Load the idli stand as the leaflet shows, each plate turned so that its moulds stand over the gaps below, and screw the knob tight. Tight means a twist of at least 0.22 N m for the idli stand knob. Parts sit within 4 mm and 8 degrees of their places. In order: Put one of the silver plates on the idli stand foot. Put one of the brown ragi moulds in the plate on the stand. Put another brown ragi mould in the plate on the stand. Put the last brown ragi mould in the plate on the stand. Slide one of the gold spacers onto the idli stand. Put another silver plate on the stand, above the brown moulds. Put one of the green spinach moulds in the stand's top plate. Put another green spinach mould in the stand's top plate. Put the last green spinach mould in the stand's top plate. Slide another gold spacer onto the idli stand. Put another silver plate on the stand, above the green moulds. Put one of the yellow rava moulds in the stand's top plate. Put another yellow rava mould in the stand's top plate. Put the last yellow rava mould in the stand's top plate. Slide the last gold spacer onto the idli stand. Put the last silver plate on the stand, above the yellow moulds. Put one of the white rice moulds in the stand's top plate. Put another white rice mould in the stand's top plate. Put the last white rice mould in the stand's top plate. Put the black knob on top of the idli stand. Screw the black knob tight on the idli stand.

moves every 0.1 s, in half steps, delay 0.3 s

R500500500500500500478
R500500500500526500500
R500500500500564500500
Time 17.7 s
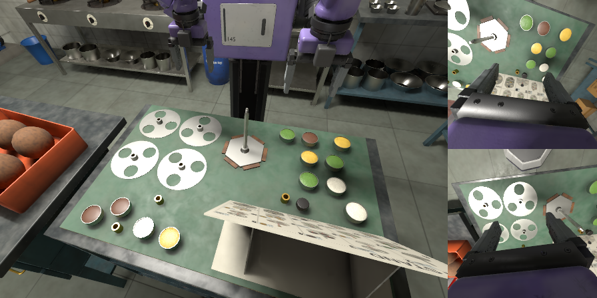C551 R472587402500600500598500480094e413525461 L546579357500600500598500481094e597516424

R500500500500600500500
R500500500500620500500
R500500500500626500500
R500500500500626500500
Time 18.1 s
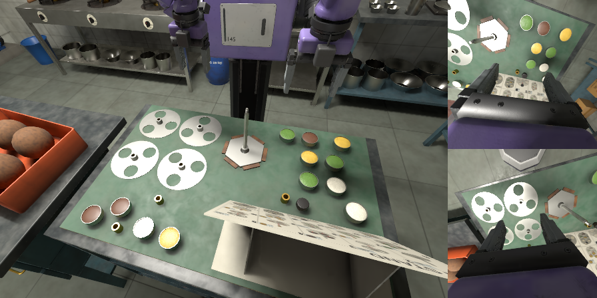C551 R472587402500600500592500461072e413525461 L546579357500600500598500481094e597516424

R500500500500626500500e510486508
R500498500500626500500
R501498502500626500500
R500500500500626500500
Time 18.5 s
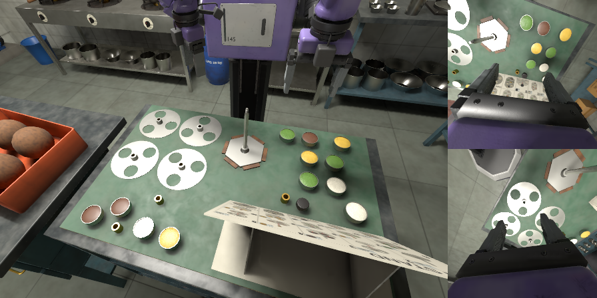C551 R472587402500600500544500410072e414524461 L546579357500600500598500481094e597516424

R500500500500626500500
R500500500500626500500
R492504495498602501500
R482510490497564499500
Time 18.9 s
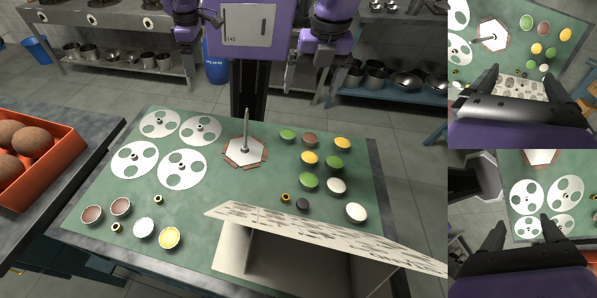C551 R472587402500600500473500404072e415522463 L546579357500600500598500481094e597516424

R464520480496536498500
R448530469494526494500
R433538457490532492500
R423544452487538491500
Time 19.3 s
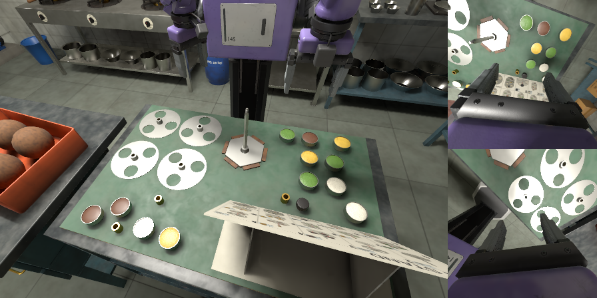C551 R471588401500600500427500432072e416521464 L547579357500600500598500481094e597516424

R418548448486542492500e465530512
R414548445484544493500
R413548444484544493500
R411550445482544494500
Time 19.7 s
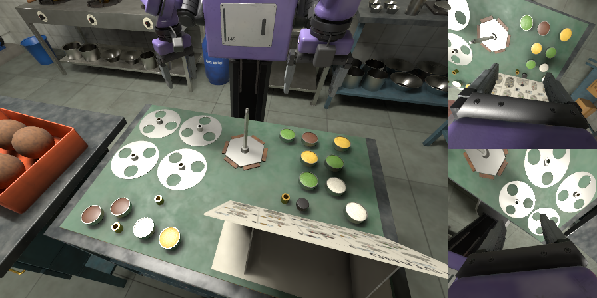C551 R460594394504600494416501446072e411525465 L546579357500600500598500481094e597516424

R411550445483544496500
R411550445482544497500
R411548445483544499500
R408548444481544500500
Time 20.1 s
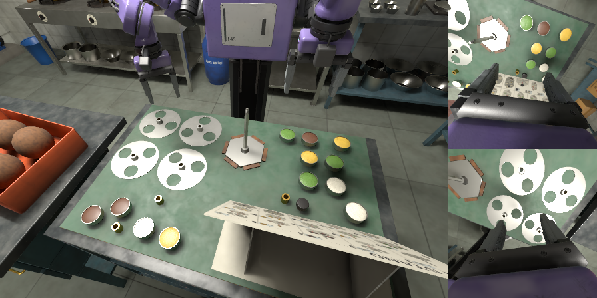C551 R446603384506599484405501469072e405530466 L546579357500600500598500481094e597515424

R408548444482544502500
R408548444480544503500
R408548444480544503500
R407548445482544504500
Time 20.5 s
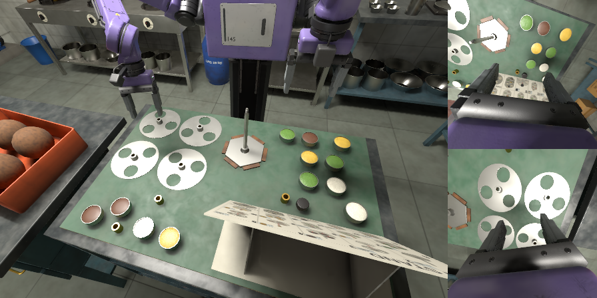C551 R431611375502597474400500495072e402536465 L546579357500600500598500481094e597515424

R412546449483542503500
R419542454484538505500
R433534461487530506500
R448526469
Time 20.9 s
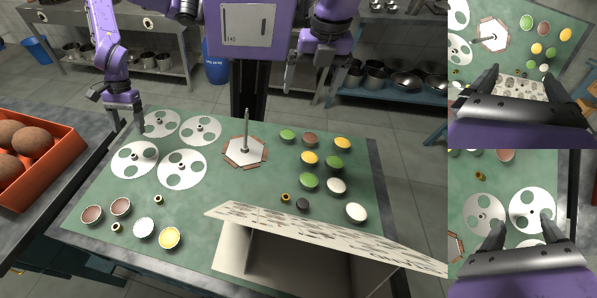C551 R416619365493593465402500520072e401540462 L546579357500600500598500481094e597515424

R466514479495508503500
hold
R495502496
hold
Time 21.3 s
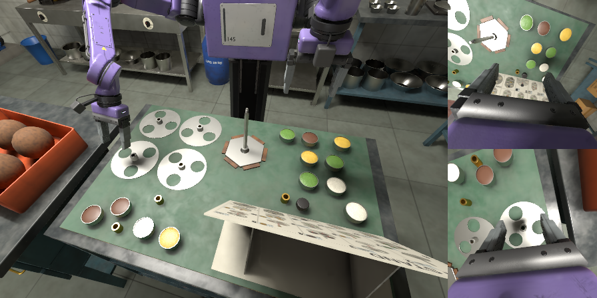C551 R405625359485591461407500536072e401544457 L546579357500600500598500481094e597515424

R500500500500500500500
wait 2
B500500502
B500500512
B500500530
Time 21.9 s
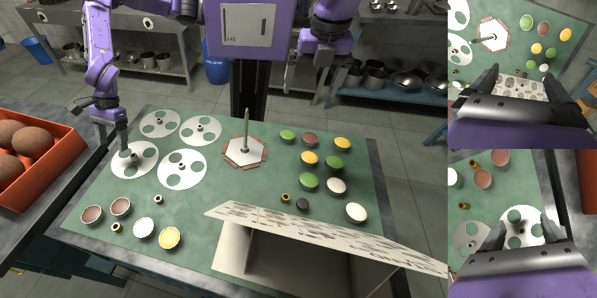C551 R404626358485591461407500536072e401545456 L546579357500600500598500481094e597515424

R505498497 L504500500 B500500548
B500500556
R508498497 L507500500 B500500552
B500500538
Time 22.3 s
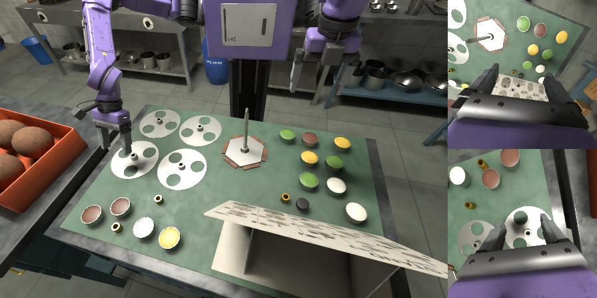C551 R410626352487591460405500531072e402545453 L553579359500600500599500486094e599515426

R497500502 B500500519
L492498503
R492502503 L493500500
R497500502
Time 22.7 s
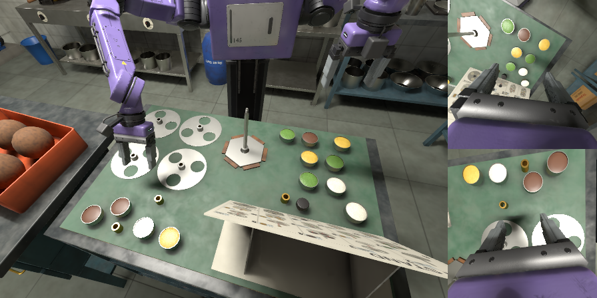C551 R431626338492591459402500519072e410544436 L572579363500600500600500499094e608515438

hold
hold
hold
hold
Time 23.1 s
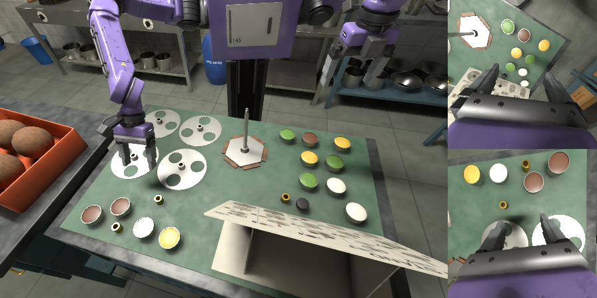C551 R431626338492591458402500519072e410545435 L571579363500600500600500499094e608515438

R491502489 L500500500500544500460
R485504476498502501500 L500500500500588500460
R475506459489508502500 L500500500500624500466e543536478
R467508447482514504500 L502500499500634500500
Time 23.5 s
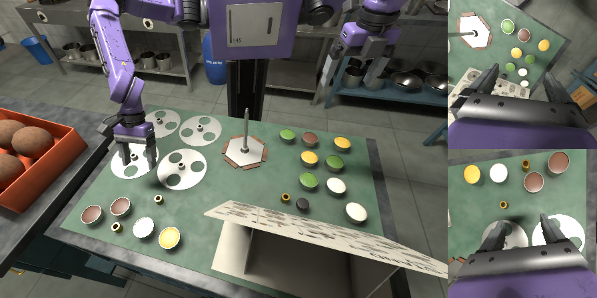C551 R430626338492591458402500519072e410545435 L571579363500600500600500498093e608515438

R458508437474520507500 L502500499500636500500
R453510433472522508500 L500500500500636500500e537544477
R449510430469524510500 L500500500500636500500
R450512432470524512500 L500500500500636500500
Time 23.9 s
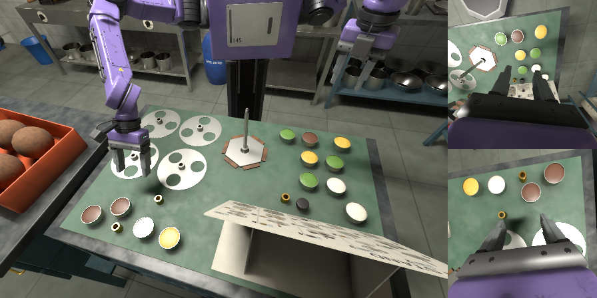C551 R426627332489588454403500523072e412546433 L571579363500600500577500436045e614520436

R457516439472522513500 L502500499500636500500e526544477
R465520451474520511500 L500500500500636500500
R476524465482514509500 L501500502500636500500
R483524477487508506500 L497502502500628500500
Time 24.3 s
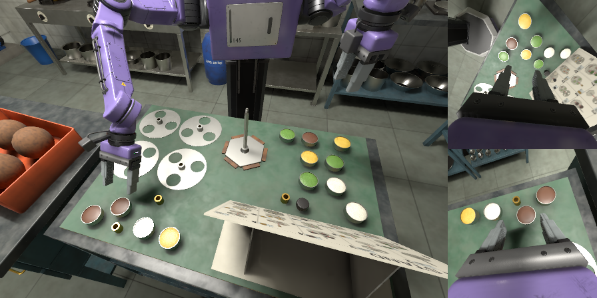C551 R418629320477578442407500537072e415549427 L571579363500600500509500400045e620527432

R490518487495504503500 L487506506499594498500e509530485
L472516513498554497500
L453526520494530494500
L436536526489528493500
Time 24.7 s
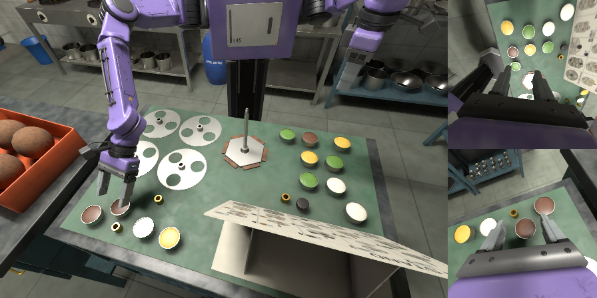C551 R414633314469571437410500544072e420553422 L571579363500600500437500422045e623534429

L419542529484534489500
L410548533480540487500
L404552534478542488500e464506473
L402552535476542489500e463510471
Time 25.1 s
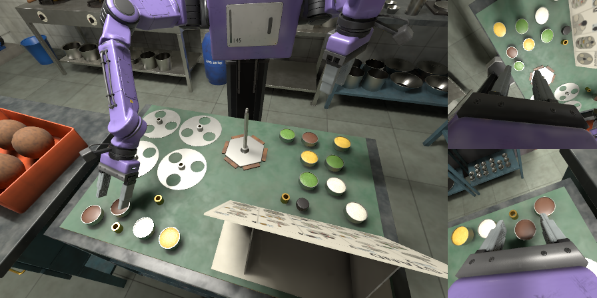C551 R414633314469571437410500544072e420554421 L563584366503600496421500438045e622536426

L401554534476542492500
L401552534477542493500
L399552535475544494500
L399552535476544496500e444516471
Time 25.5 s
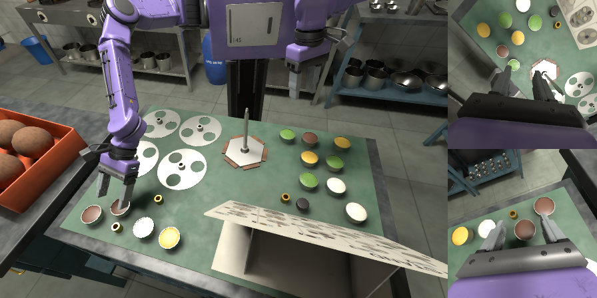C551 R414633314469571437410500544072e420554421 L547592371509598482409501459045e617537422

L397552536475544497500e443522469
L396552534474542500500
L396552534473542503500
L395552535473544503500e435526475
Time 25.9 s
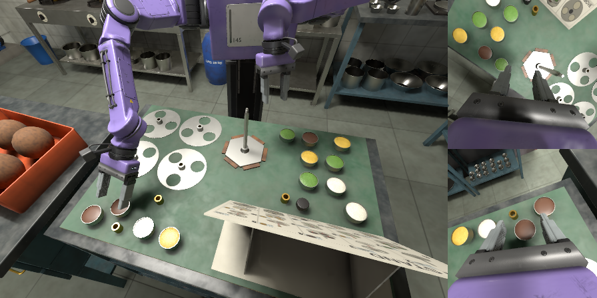C551 R414633314469571437410500544072e420554421 L530601377507594467402501483045e608538417

L395550535474544504500e433532476
L394550538475544506500e430538478
L393550536476542508500e433540480
L394550538475544509500e431542484
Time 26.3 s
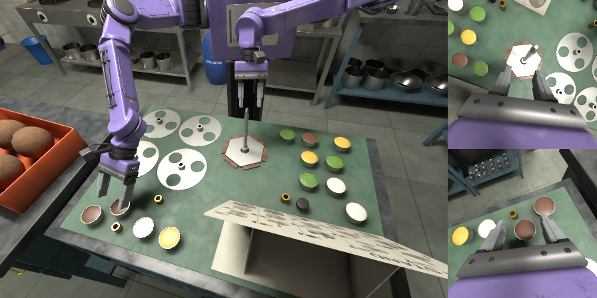C551 R414633314469571437410500544072e420554421 L512610382497588453400501507045e597542412

L393550536476544510500e430548487
L392550539476544510500e434550489
L392552539478544514500e436554493
L395550540478542514500e440556495
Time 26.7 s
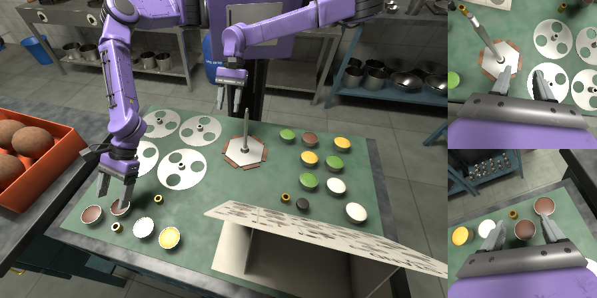C551 R414633314469571437410500544072e420554421 L494618388481581444405500532045e585548408

L408550534479540515500
L425550528482534513500
L450548517489526512500
L469540510
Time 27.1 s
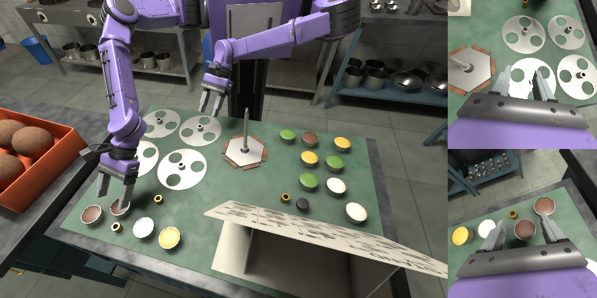C551 R414633314469571437410500544072e420554421 L476627394462571441416500554045e574556407

L486526504496506505500
L494514501498502501500
hold
hold
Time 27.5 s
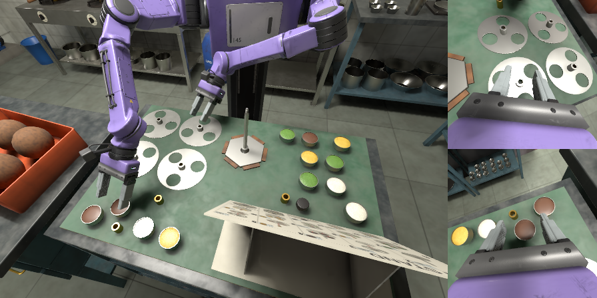C551 R414633314469571437410500544072e420554421 L467634397450565443424500565045e568564406

hold
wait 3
L502524499e499524498
L504548500
L504564500
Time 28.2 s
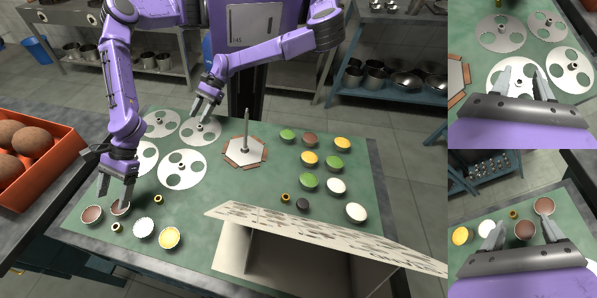C551 R414633314469571437410500544072e420554421 L467635397450564442425500566045e567565407

L503558501499500503500
L500542500
L501528502
L500514500
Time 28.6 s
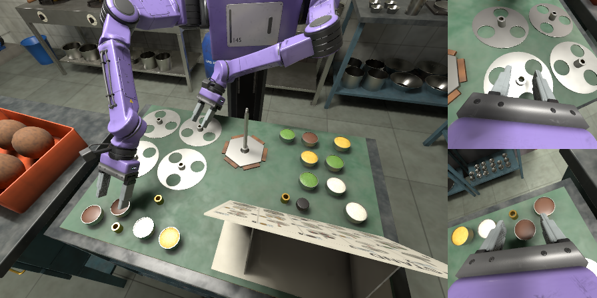C551 R414633314469571437410500544072e420554421 L467643397450564442425500566045e567569406

hold
hold
hold
L501500502500500500460
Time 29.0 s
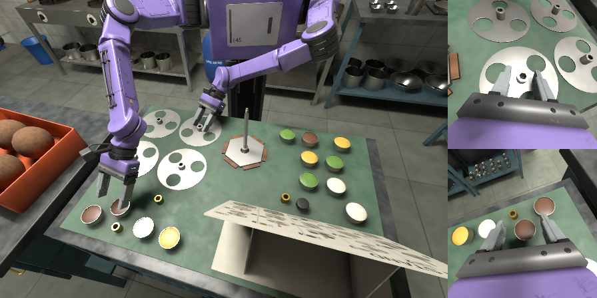C551 R414633314469571437410500544072e420554421 L467647397449564442425500566045e566572407

L501500502500500500460
L500500500500500500472
L500500500
L500492500
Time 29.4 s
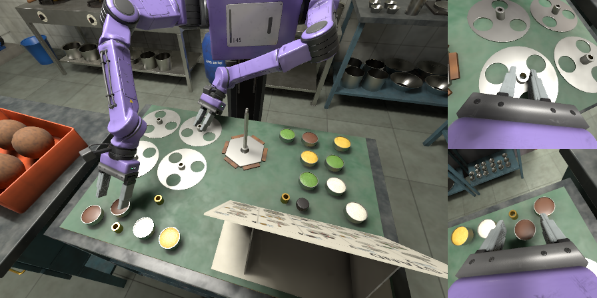C551 R414633314469571437410500544072e420554421 L467647397449564442425500566023e566572407

L502478499e506488499
L507452496e518474496
L515426490e533454493
L527404483e543442494
L537390477e559428496
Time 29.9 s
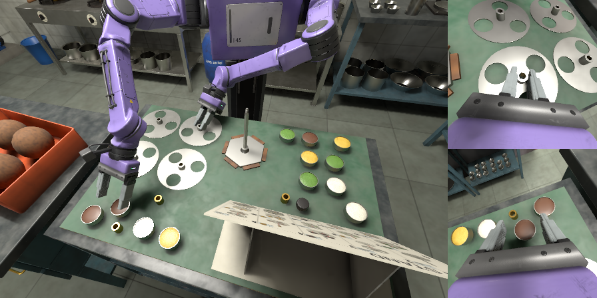C551 R414633314469571437410500544072e420554421 L467646397449564442425499566023e566572407

L544382472e567422501
L547380470e573422507
L549378469e574424513
L549378469e577428518
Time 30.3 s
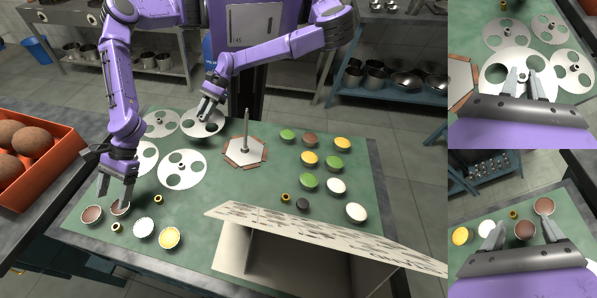C551 R414633314469571437410500544072e420554421 L472630394449564442425499566023e573563406

L551378468e578436522
L553380467500498500500e575442526
L561392462e584456528
L575412451e591472528
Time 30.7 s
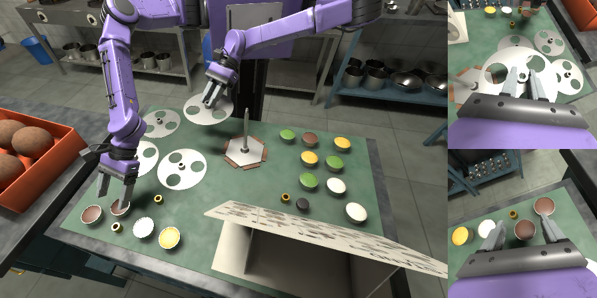C551 R414633314469571437410500544072e420554421 L480611390449564442425499566023e585550407

L589440439e604494527
L602468429e606514526
L601492428e600528525
L589510435e581534520
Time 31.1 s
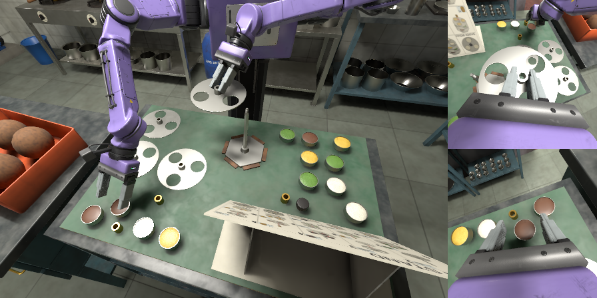C551 R414633314469571437410500544072e420554421 L491594383450564442424500565023e599542412

L567518449
L543518466
L523514481
hold
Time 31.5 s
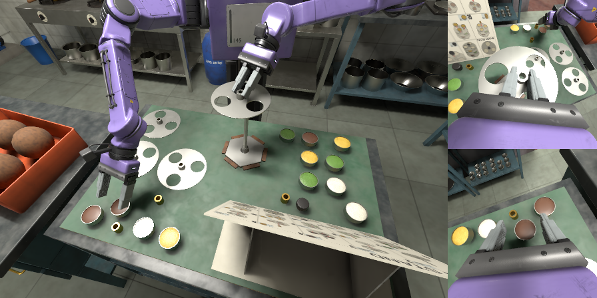C551 R414633314469571437410500544072e420554421 L507592372449564442424499565023e616546417

hold
hold
hold
hold
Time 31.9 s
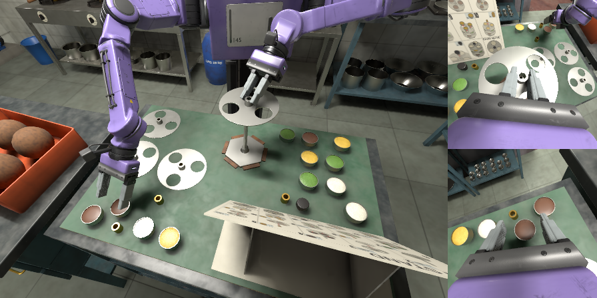C551 R414633314469571437410500544072e420554421 L511594369449564442424499565023e621549418

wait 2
L496500498
L492504495498498501500
L491512494
L493520497
L497528499
L501536502
L501542502e499526491
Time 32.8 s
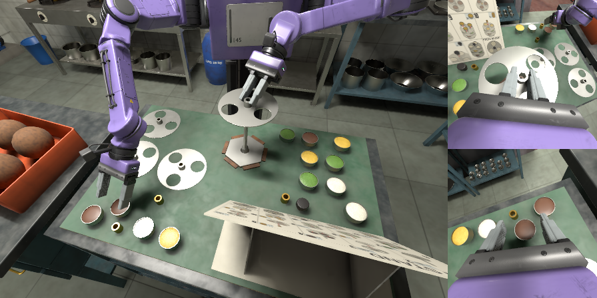C551 R414633314469571437410500544072e420554421 L510595368450563441424500565023e619549417

L501548502e499528491
L501554502e498534489
L501564502e495536489
L501582502e496548486
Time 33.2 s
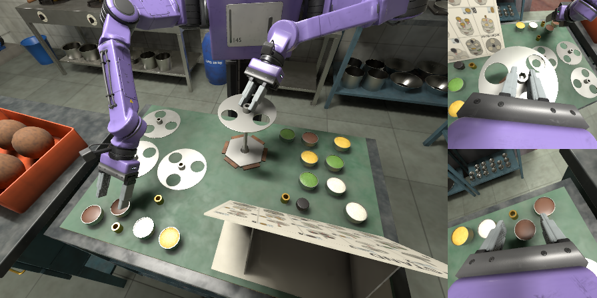C551 R414633314469571437410500544072e420554421 L510601368450563441424500565023e619551416

L500598500e495560484
L500610500e488568484
R501504502 L501612502e487572487
R501524502 L501604502e486568490
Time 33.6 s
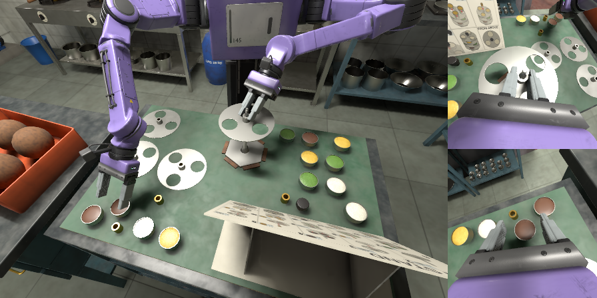C551 R414633314469571437410500544072e420554421 L510611368450563441424500565023e618558414

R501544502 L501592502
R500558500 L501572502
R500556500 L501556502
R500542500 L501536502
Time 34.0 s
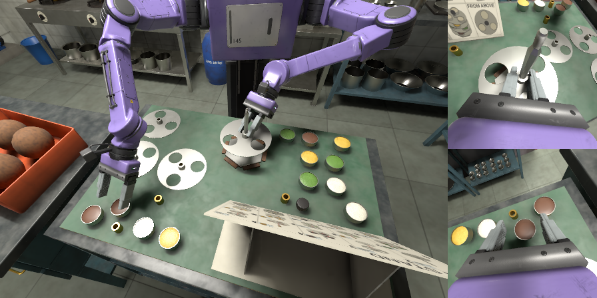C551 R414634314469571437410500544072e420555421 L510630368450563441424500564023e617569412

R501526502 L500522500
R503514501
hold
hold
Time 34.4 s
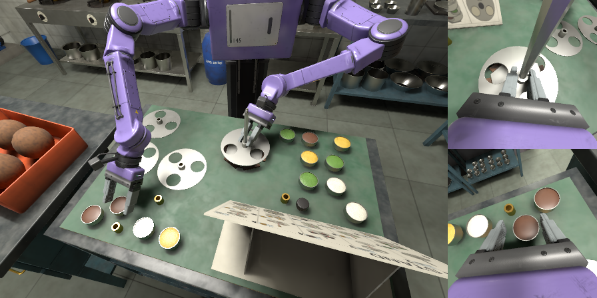C551 R414643314468571437410500544072e422560419 L510640368450563441424500565023e615576411

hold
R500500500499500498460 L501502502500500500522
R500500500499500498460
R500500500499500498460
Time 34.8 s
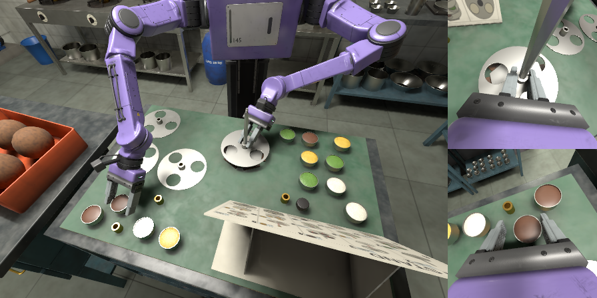C551 R414645314469571437410500544072e422561419 L510641368450563441424500565023e615576411

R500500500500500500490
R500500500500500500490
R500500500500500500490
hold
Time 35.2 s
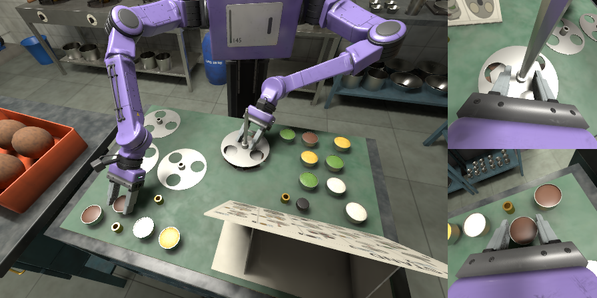C551 R414645314469571436410501544055e422561419 L510642368450563441424500565045e615576411

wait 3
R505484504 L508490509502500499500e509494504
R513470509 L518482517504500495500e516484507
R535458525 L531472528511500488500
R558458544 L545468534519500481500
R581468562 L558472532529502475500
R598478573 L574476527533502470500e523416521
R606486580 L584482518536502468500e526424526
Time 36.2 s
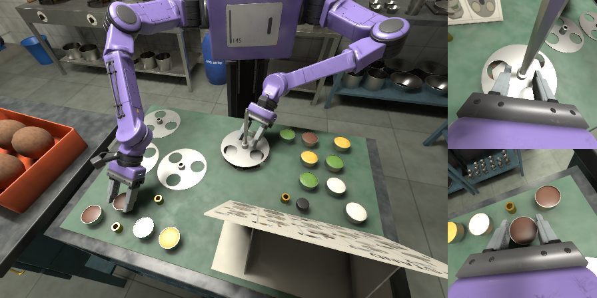C551 R416642315469571436410501544055e421558420 L512639370451566442424500565045e617574412

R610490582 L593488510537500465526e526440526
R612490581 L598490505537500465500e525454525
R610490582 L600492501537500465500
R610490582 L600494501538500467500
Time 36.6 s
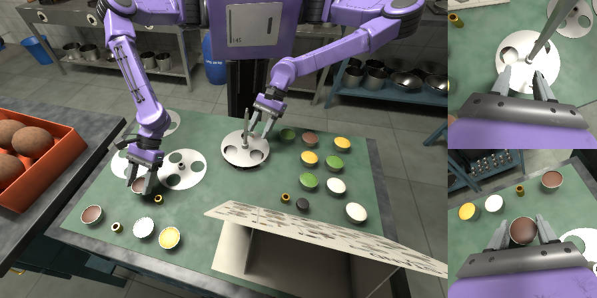C551 R430637327469571436410501544055e420549424 L523635375462581455424500565045e621561415

R611492584 L602494500538500467500
R612490581 L601492503536500468500
R612492581e559468482 L603490502536502468500e506486510
R614490580e567470479 L601490503535502466500e500488504
